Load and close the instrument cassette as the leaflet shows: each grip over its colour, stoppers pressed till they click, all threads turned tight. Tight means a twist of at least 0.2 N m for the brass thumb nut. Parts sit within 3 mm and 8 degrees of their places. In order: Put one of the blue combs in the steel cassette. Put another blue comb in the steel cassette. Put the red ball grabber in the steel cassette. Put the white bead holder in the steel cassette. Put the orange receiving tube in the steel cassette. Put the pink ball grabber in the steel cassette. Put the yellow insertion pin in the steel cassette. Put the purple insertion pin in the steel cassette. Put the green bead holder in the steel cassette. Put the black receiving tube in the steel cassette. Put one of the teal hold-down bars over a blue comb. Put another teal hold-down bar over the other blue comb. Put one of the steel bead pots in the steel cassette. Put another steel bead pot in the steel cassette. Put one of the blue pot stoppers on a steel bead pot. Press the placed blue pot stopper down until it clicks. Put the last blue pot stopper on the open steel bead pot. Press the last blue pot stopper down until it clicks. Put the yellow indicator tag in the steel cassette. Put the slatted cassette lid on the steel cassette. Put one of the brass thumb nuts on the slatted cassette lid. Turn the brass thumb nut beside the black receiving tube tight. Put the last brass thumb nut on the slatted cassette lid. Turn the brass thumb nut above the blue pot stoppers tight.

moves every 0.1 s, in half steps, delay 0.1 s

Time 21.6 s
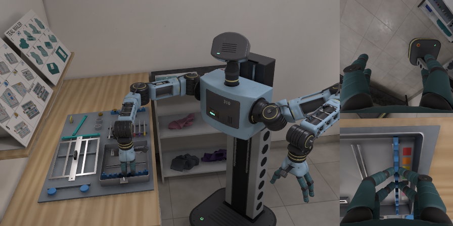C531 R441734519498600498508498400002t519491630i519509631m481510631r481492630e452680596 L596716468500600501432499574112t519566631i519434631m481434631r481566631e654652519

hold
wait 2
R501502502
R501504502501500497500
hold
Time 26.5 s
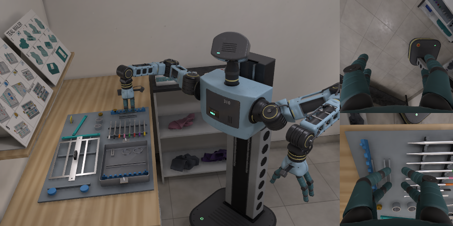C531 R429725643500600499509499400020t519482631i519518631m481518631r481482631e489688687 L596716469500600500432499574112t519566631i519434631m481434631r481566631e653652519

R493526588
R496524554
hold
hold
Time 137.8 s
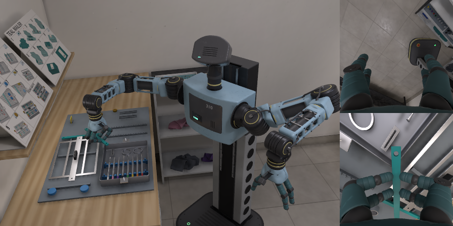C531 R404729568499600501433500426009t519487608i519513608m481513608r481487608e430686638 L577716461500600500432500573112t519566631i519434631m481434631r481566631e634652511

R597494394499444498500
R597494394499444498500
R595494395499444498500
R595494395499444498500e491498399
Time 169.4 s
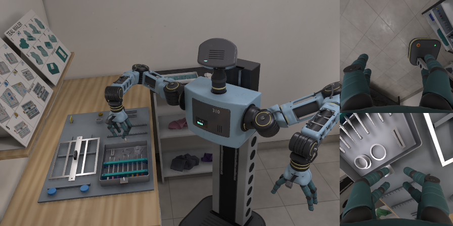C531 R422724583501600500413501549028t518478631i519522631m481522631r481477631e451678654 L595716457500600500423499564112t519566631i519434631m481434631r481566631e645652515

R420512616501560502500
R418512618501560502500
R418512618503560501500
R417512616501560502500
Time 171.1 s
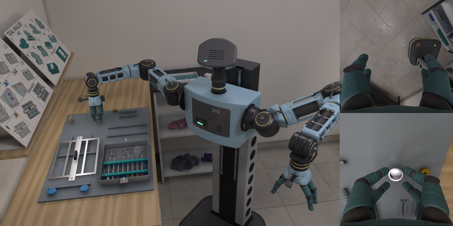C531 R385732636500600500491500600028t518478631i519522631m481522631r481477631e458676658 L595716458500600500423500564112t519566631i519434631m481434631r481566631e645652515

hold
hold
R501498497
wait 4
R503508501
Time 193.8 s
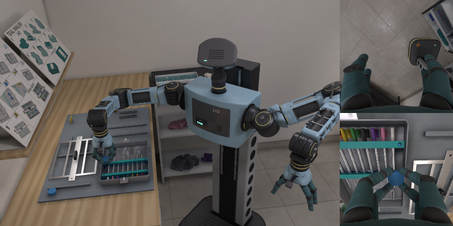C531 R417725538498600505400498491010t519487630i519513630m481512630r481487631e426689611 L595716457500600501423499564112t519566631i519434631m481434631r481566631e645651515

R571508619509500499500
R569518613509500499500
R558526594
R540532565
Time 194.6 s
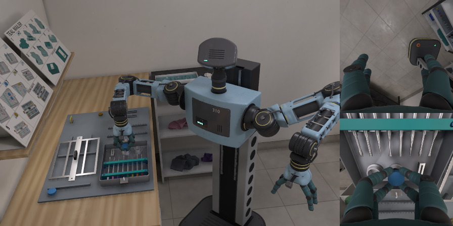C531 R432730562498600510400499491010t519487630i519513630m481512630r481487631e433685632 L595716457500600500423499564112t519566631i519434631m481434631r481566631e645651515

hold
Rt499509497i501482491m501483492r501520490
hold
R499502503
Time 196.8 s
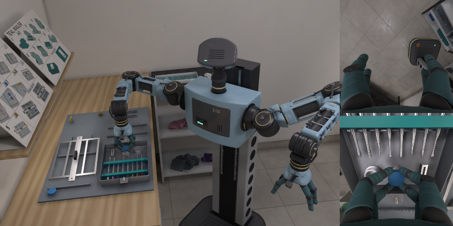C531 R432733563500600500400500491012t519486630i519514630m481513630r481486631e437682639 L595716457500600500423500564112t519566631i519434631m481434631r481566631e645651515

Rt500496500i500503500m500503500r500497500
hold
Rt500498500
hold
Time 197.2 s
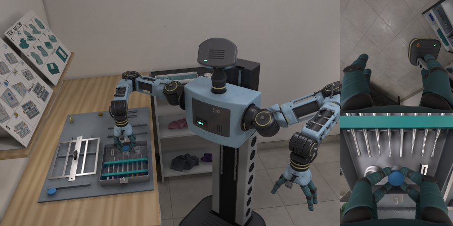C531 R432733563500600500400500491018t519482630i519517630m481516630r481483631e437682639 L595716457500600500423500564112t519566631i519434631m481434631r481566631e645651515

Rm500501500
R501496502
R501486502
R501480502t499503501i500497501m500497501r500504501
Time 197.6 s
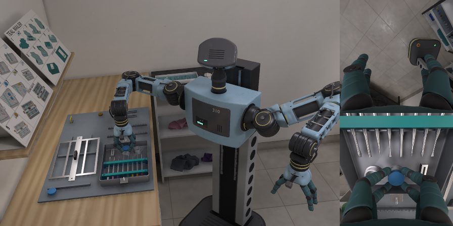C531 R432732563500600500400500491018t519482630i519517630m481517630r481483631e437682639 L595716457500600500423500564112t519566631i519434631m481434631r481566631e645651515

R501474502
R501478502i500496501m500496501
R501484502t500501499i500497498m500497498r500503498
Rt500504498i500492496m500492496r500508496
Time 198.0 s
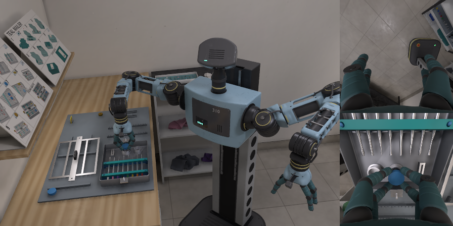C531 R432729563500600500400500491016t518484631i519516632m481516632r481484632e437682639 L595716457500600500423500564112t519566631i519434631m481434631r481566631e645651515

Rt500507497i500487494m500488494r500513494
Rt500507497i500488495
R500502500m500490496
R500506500i500490496
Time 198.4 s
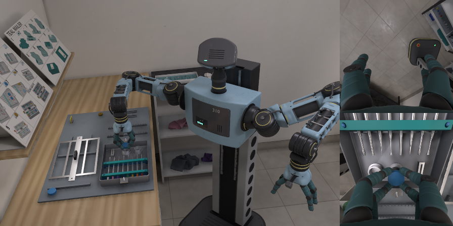C531 R432729563500600500400500491012t519485630i519514630m481514630r481486630e437682639 L595716457500600500423500564112t519566631i519434631m481434631r481566631e645651515

R501512502
R501516502
R501520502
R501520502
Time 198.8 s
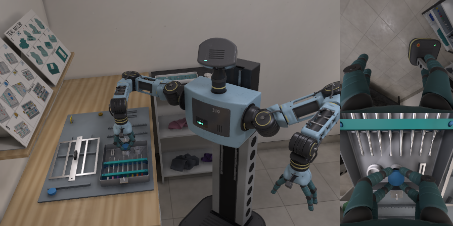C531 R432731563500600500400500491012t519485630i519514630m481514630r481486630e437682639 L595716457500600500423499564112t519566631i519434631m481434631r481566631e645651515

R501516502
R501512502
hold
hold
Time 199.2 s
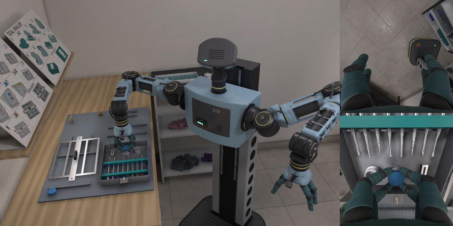C531 R432733563500600500400500491012t519485630i519514630m481514630r481486630e437682639 L595716457500600500423499564112t519566631i519434631m481434631r481566631e645651515

hold
R501492502
R501482502
R501474502
R501470502
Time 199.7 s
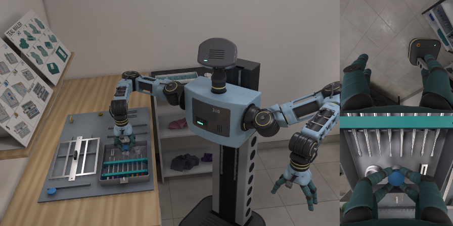C531 R432732563500600500400500491012t519485630i519514630m481514630r481486630e437682639 L595716457500600500423500564112t519566631i519434631m481434631r481566631e645651515

R501478502
hold
hold
hold
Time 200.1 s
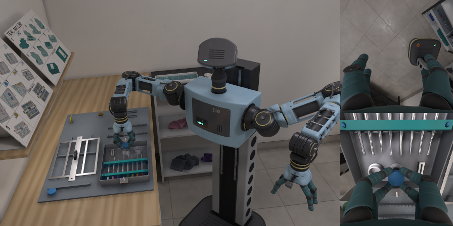C531 R432729563500600500400500491012t519485630i519514630m481514630r481486630e437682639 L595716457500600500423500564112t519566631i519434631m481434631r481566631e645651515

hold
R499504503
R499512503
R499516503
R501516502
R501512502
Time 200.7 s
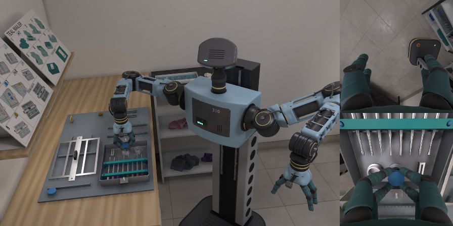C531 R432730563500600500400500491012t519485630i519514630m481514630r481486630e437682639 L595716457500600500423499564112t519566631i519434631m481434631r481566631e645651515

R500508500
R502506499
R502506499497500499500
R501506502492500498500
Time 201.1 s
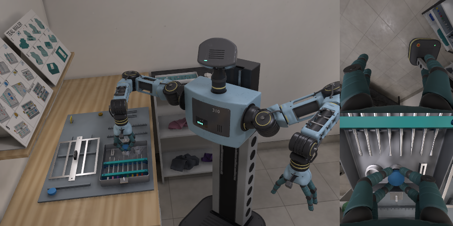C531 R432732563500600500400500491012t519485630i519514630m481514630r481486630e437682639 L595716457500600500423499564112t519566631i519434631m481434631r481566631e645651515

R501504504484500499500
R501502504482500498500
R500502507484500499500e524488532
R501502504490500500500
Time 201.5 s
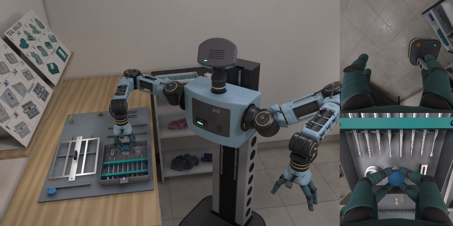C531 R432733563500600493400500491012t519485630i519514630m481514630r481486630e440680643 L595716457500600500423499564112t519566631i519434631m481434631r481566631e645651515

hold
hold
hold
hold
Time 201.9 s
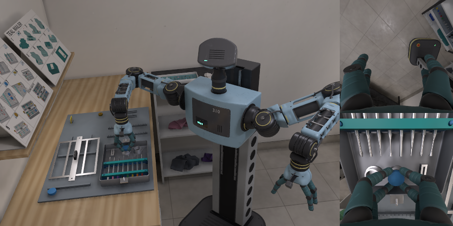C531 R432733563501599490400500491012t519485630i519514630m481514630r481486630e441680644 L595716457500600500423499564112t519566631i519434631m481434631r481566631e645652515

Rt500503499i500493498m500494498r500507498
Rt500501500i500499500m500499500r500501500
Rt500498500i500502500m500502500r500498500
Rt500497500i500503500m500503500r500497500
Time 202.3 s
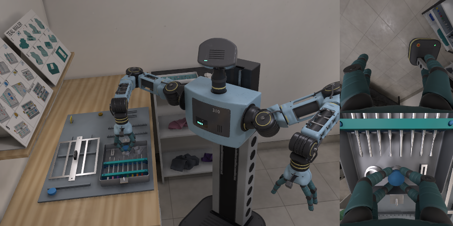C531 R432733563501599490400500491015t519484630i519515631m481515630r481485631e441680644 L595716457500600500423499564112t519566631i519434631m481434631r481566631e645652515

hold
hold
R501496502
R501486502t500501500
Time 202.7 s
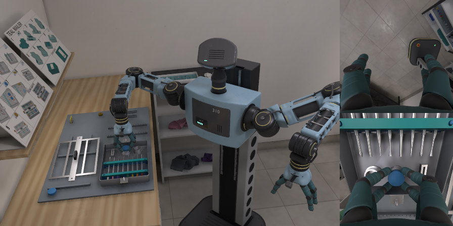C531 R432733563501599490400500491019t519482630i519517631m481517630r481483631e441680644 L595716457500600500423500564112t519566631i519434631m481434631r481566631e645652515

R501478502
R501474502
R501476502i500501500m500501500r500499500
Rt500498500i500502500m500502500r500498500
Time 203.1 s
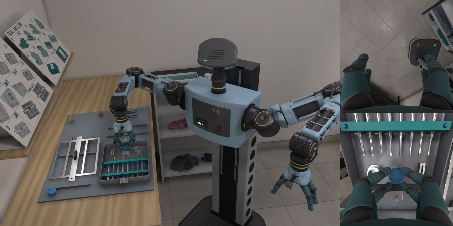C531 R432730563501599490400500491018t519483630i519517631m481517630r481483631e441680645 L595716457500600500423500564112t519566631i519434631m481434631r481566631e645652515

Rt500497501m500503501
Ri500502500r500498500
Rt500503501i500496500m500497501r500504500
hold
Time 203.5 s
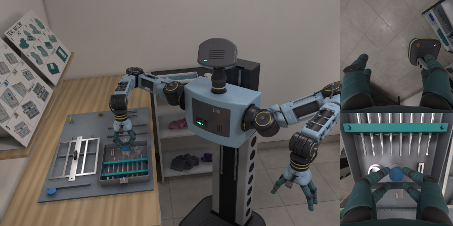C531 R432729563501599490400500491022t519481631i519519631m481519631r481481631e441680644 L595716457500600500423500564112t519566631i519434631m481434631r481566631e645652515

Rt500505500m500495500
Rt500505500i500496500m500495500r500504500
Rt500505500i500496500m500495500r500504500
Rt500505500i500496500m500495500
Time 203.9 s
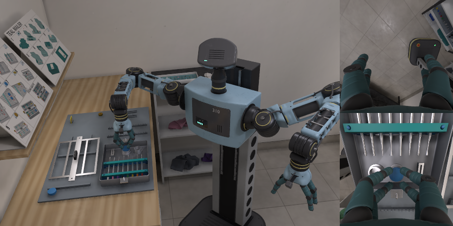C531 R432729563501599490400500491010t519487631i519514631m481513631r481486631e441680644 L595716457500600500423500564112t519566631i519434631m481434631r481566631e645652515

Rt500505500i500496500m500495500r500504500
Rt500505500i500496500m500495500r500504500
Rt500505500i500496500m500495500r500504500
Rt500504500i500496500m500495500r500504500
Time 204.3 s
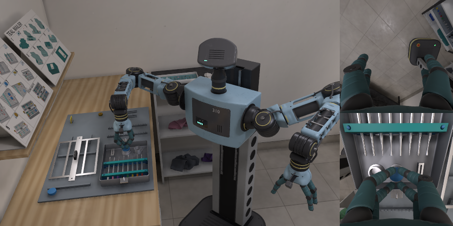C531 R432729563501599490400500491000t519493631i519509631m481508631r481491631e441680644 L595716457500600500423500564112t519566631i519434631m481434631r481566631e645652515

Ri500496500r500504500
Ri500495500r500504500
Rt500504499i500496499m500495498r500504499
Rt500505498i500494497m500493497r500505498
Ri500495497
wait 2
R499498498510500500500i500494497
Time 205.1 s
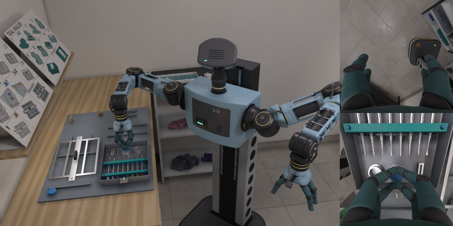C531 R432729563501599490400500491000t519495631i519508631m481505631r481493631e441680644 L595716457500600500423500564112t519566631i519434631m481434631r481566631e645652515

R501500497520500501500i500494498r500505498
R499502496520500501500
R501506497t500503498i500495498
R500510500
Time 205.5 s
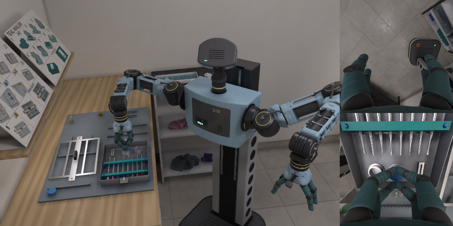C531 R432729563501600498400500491000t519495631i519508631m481505631r481493631e437682639 L595716457500600500423500564112t519566631i519434631m481434631r481566631e645652515

R501514502r500504498
R502518503
R502522503t500505498i500493497m500492496r500507497
R501526502t500509496i500487494m500486493r500513494
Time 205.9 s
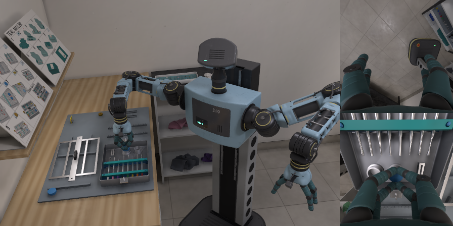C531 R432730563500600499400500491000t519495631i519508631m481505631r481493631e437682639 L595716457500600500423499564112t519566631i519434631m481434631r481566631e645652515

R501528502502500499500t500511495i500483492m500483491r500516492
hold
hold
hold
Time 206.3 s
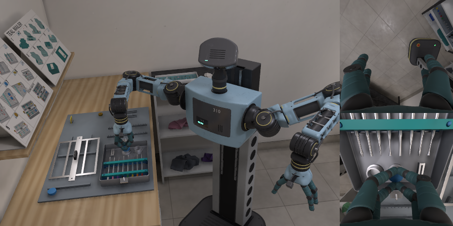C531 R432730563499600499400499491000t519497630i519508631m481505630r481494630e437682639 L596716457499600500423499564112t519566631i519434631m481434631r481566631e645652515

R501518502
R501510502
R501502502
R501492502
R502484503
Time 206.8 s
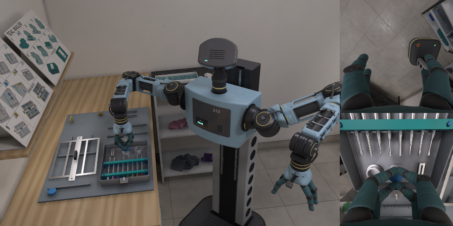C531 R432730563500600500400500491000t519497630i519507631m481504630r481494630e436683638 L595716457500600500423499564112t519566631i519434631m481434631r481566631e645652515

R502474503m500484492
R502472503t500502498i500492496m500493496r500507496
R501472502t500487501i500508500m500510500r500491500
R500476500t500478501i500519501m500522501r500480501
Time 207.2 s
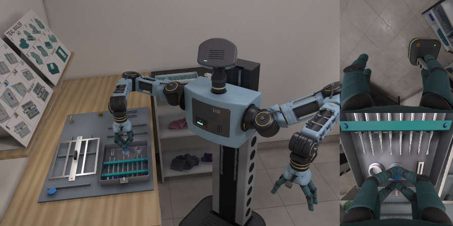C531 R432727563500600500400500491000t519495630i519507631m481505631r481493630e436682638 L595716457500600500423500564112t519566631i519434631m481434631r481566631e645652515

R500476500t500479501i500520501m500522501r500480501
R500478500
R501478502
R501482502
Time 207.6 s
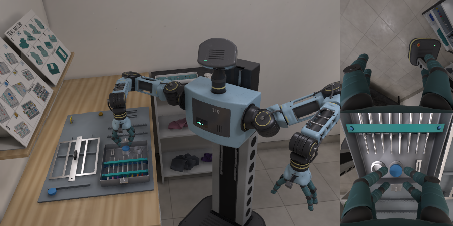C531 R432723563500600500400500491034t519474632i519525632m481525632r481475631e436682638 L595716457500600500423500564112t519566631i519434631m481434631r481566631e645652515

R501484502
R501486502
R501488502
R501490502
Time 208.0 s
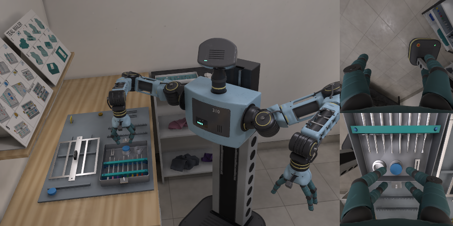C531 R432720563500600500400500491039t519472631i519527631m481528631r481472631e436682637 L595716457500600500423500564112t519566631i519434631m481434631r481566631e645652515

R501490502
hold
hold
hold
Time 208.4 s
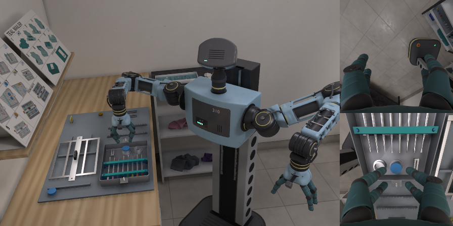C531 R432719563500600500400500491039t519472631i519527631m481528631r481472631e435682637 L595716457500600500423499564112t519566631i519434631m481434631r481566631e645652515

hold
B500500503
B501500513
B503499528
B505498543
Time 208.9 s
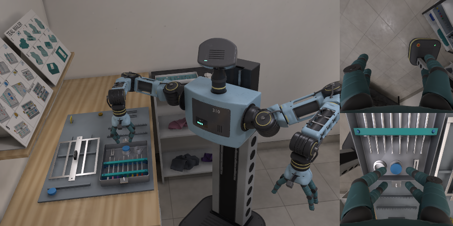C531 R432719560500600500401500488039t519472631i519527631m481528631r481472631e433682632 L598716458500600500421500562112t519566631i519434631m481434631r481566631e646652518

B507498556
B508498565
B508498571
B508498574
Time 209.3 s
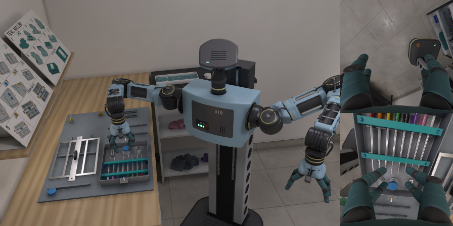C531 R433719542500600500403500474039t519472631i519527631m481528631r481472631e425682615 L612716465500600500413500550112t519566631i519434631m481434631r481566631e651652530

B508498575
B508498571
B507498565
B506498555
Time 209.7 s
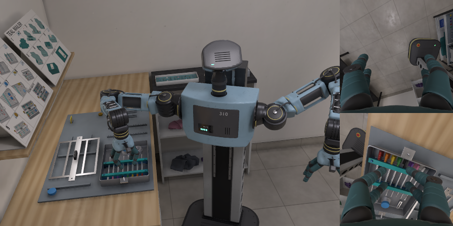C531 R442719512500600500412500452039t519472631i519527631m481528631r481472631e415682579 L633716480499600500404499528112t519566631i519434631m481434631r481566631e656652555

B505498543
B504499528
B502500514
hold
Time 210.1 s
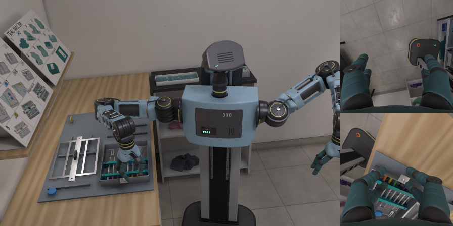C531 R448719499500600500418500442039t519472631i519527631m481528631r481472631e414682565 L642716489499600500401499517112t519566631i519434631m481434631r481566631e657652564

hold
hold
hold
hold
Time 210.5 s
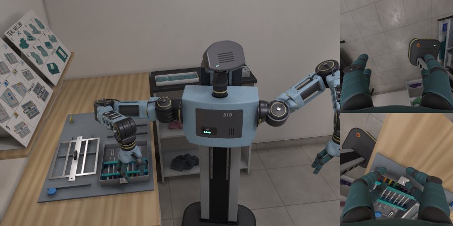C531 R448719499500600500418500442039t519472631i519527631m481528631r481472631e414682565 L642716489500600500401500517112t519566631i519434631m481434631r481566631e657652564

R486502500500502500500
R467504501500506500500
R432510501500512500500
R401514501500518500500
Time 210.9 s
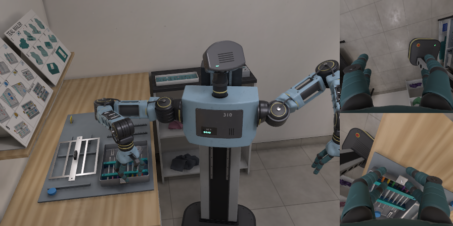C531 R444720499500600500417500445039t519472631i519527631m481528631r481472631e415681568 L642716489499600500401499517112t519566631i519434631m481434631r481566631e657652564

R375518499500522500500
R361520499498524501500
R354522499499524503500
R352522501499524503500
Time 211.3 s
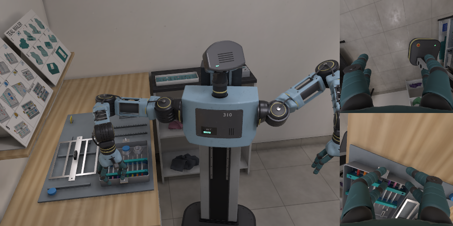C531 R424723498501600500411501455039t519472631i519527631m481528631r481472631e415679574 L642716489499600500401499517112t519566631i519434631m481434631r481566631e657652564

R352522501499524503500
R352522498499526503500
R352522498499526503500
R352522498499526506500
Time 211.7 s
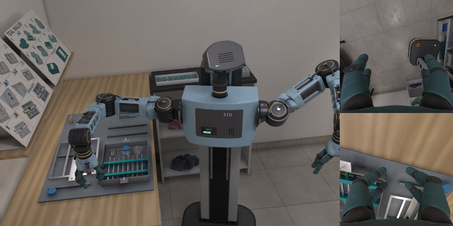C531 R400726498501600500405501468039t519472631i519527631m481528631r481472631e415680572 L642716489499600500401499517112t519566631i519434631m481434631r481566631e657652564

R354522499498524511500
R356522500497524517500
R361520499497524517500
R367518498498524511500
